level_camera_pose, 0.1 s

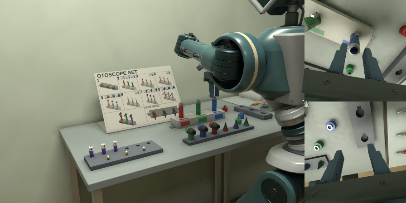R 504 292 1339, 0 100 0, 89 0 45, 46. L 298 323 1362, -1 100 0, 78 1 62, 30. Base. Camera 1248, -1 24 97, 100 5 0
R626573585500600500589500545046 L574581590499600500578501562030 B500500500

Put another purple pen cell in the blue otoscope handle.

L574578590
